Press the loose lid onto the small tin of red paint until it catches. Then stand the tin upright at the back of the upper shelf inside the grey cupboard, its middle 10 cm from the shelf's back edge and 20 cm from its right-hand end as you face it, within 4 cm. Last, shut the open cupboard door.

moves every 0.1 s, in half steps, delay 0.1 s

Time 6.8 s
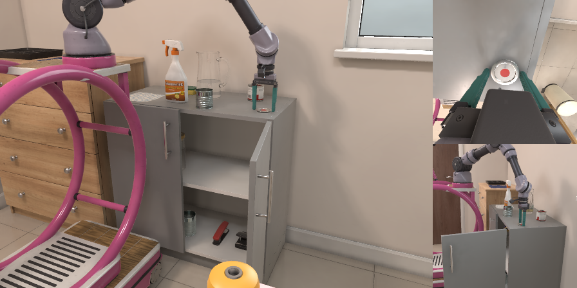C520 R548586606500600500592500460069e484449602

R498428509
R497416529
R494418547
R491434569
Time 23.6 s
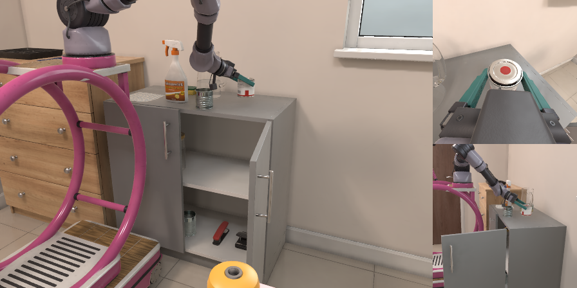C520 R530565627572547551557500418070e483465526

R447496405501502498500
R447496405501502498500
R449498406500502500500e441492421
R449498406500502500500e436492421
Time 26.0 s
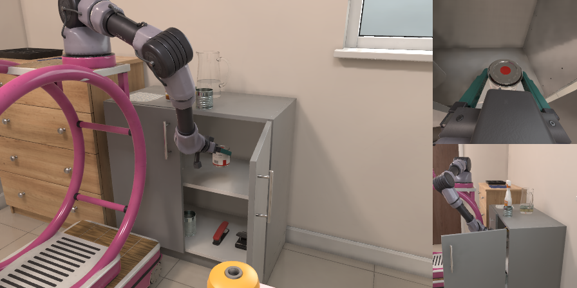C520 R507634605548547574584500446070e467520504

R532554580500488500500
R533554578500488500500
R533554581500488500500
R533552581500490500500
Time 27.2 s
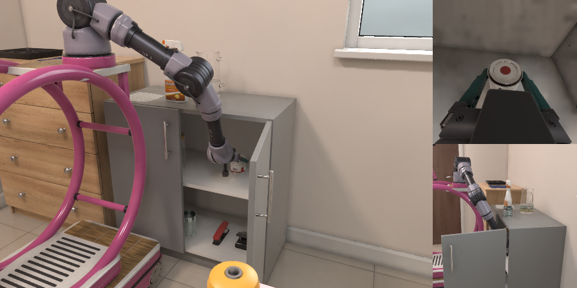C520 R527662650535547581592500460070e481546557

R499506502
hold
hold
R498496499
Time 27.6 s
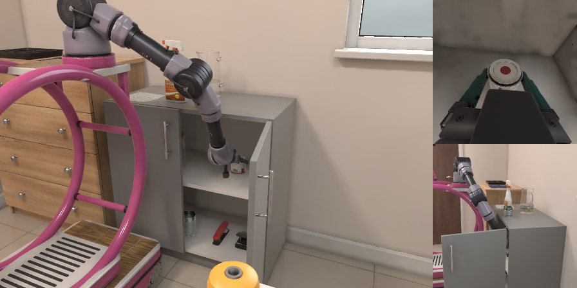C520 R527663651535547581592500460070e480547560

hold
hold
hold
R499498502500500500510
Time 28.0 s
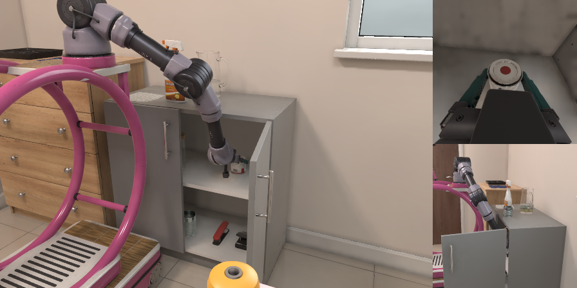C520 R527663651535547581592500460070e480547560

hold
hold
R498498499
hold
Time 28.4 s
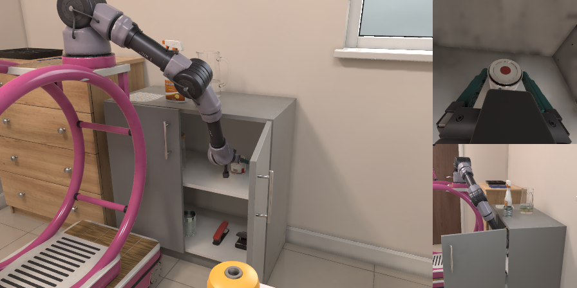C520 R527663651535547581592500460080e480547560

hold
R498496499
R494496492
R488498480
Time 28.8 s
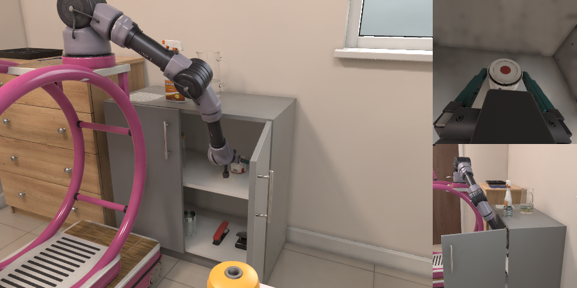C520 R527663650535547581592500460080e480547560

R483498462
R477498446
R476496451
R482496466
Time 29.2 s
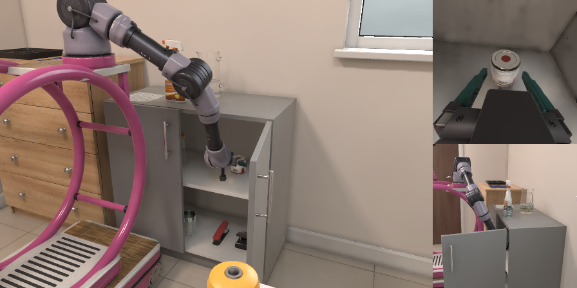C520 R522663640535547581592500460080e480546551

R492496482
R495498493
hold
R500498500500500500460
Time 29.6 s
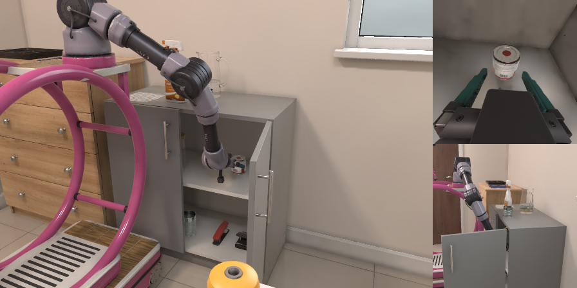C520 R521663638535547581592500460080e479545549

R500496500500500500460
R498496499500500500460
hold
R499498502500500500460
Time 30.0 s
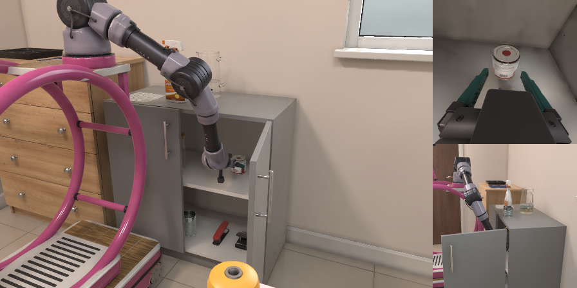C520 R521663638535547581592500460059e479545549

R499498502500500500476
hold
hold
hold
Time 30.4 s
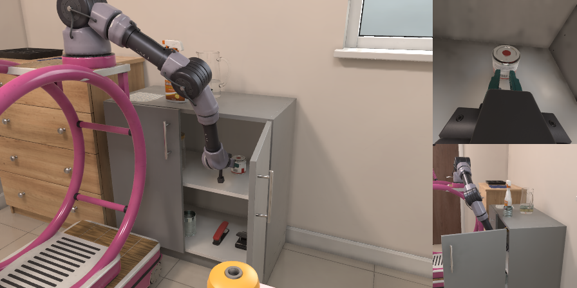C520 R521663638535547581592500460020e479545550

R502496507
R507496516
R511498528
R513498534
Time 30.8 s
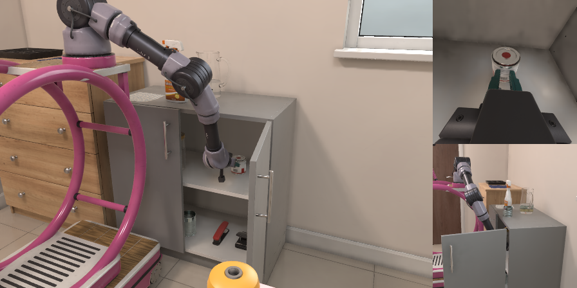C520 R523663641535547581592500460020e480545551

R514496539
R514496539e499510528
R514496533
R509498526
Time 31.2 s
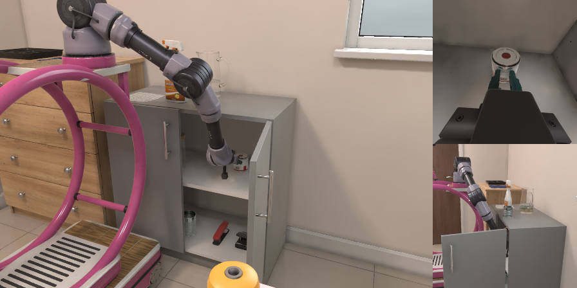C520 R526663648535547581592500460020e480547557

R505498515
R500498506
hold
hold
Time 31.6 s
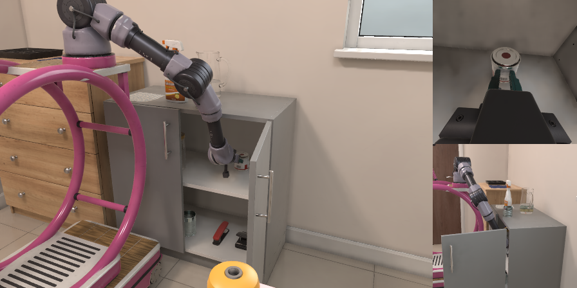C520 R527663651535547581592500460020e480547560

hold
hold
hold
hold
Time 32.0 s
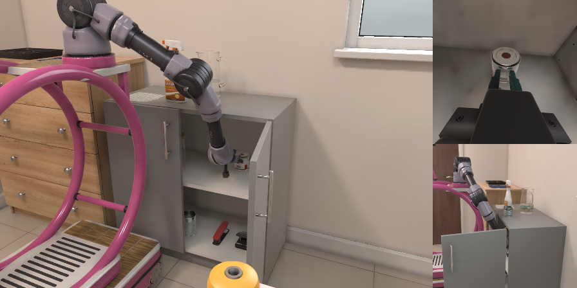C520 R527663651535547581592500460020e480547560

hold
hold
hold
hold
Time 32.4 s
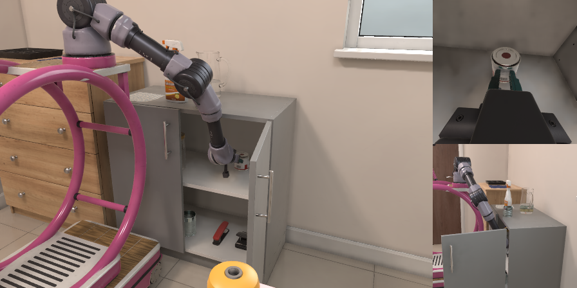C520 R527663651535547581592500460020e480547560

hold
hold
hold
hold
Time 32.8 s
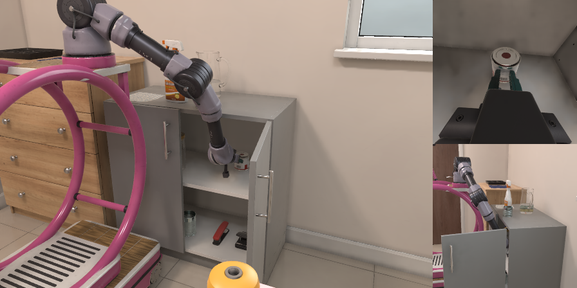C520 R527663651535547581592500460020e480547560

R495494488
R488490471
R476482448
R468472430500500500480
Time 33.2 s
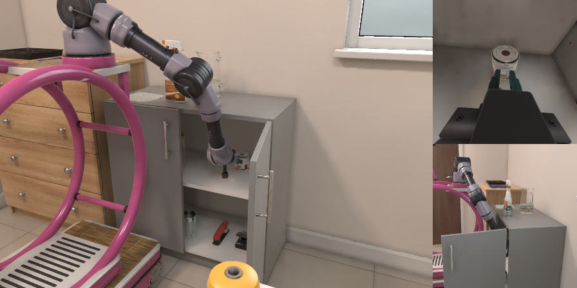C520 R524661645535547581592500460020e481545554

R465460415497500500500
R463450411496500502500e503442410
R465442412495498503500e502432412
R468438415495498503500
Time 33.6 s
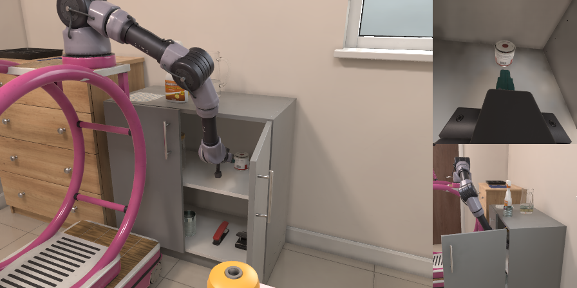C520 R518653629535549579591500459000e481536540

R468438415493500502500
R466438416493500502500
R466438416495498503500
R468436415495498503500
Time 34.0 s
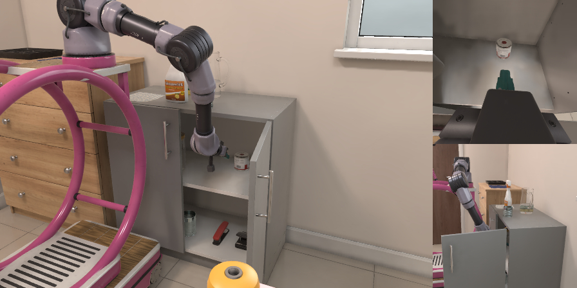C520 R510639608534555576591500459000e480515520

R469436416493498502500
R471434417492500503500
R478428421490500505500e481404460
R486422425490500505500
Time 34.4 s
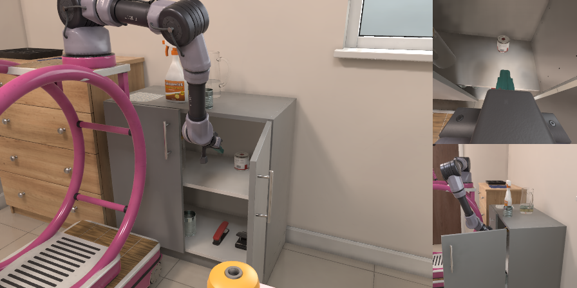C520 R504624589533561573591500459000e477494510

R495416432490498505500
R502412439486498507500
R513406448484500507500
R521404454485500505500
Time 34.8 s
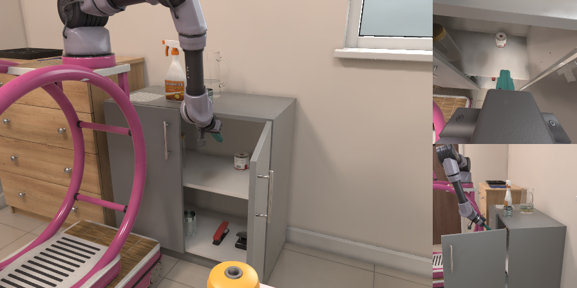C520 R505605576530569566591500459000e474468510

R525406455486498507500
R527408452485500508500
R535414446485500508500
R543426437486500507500
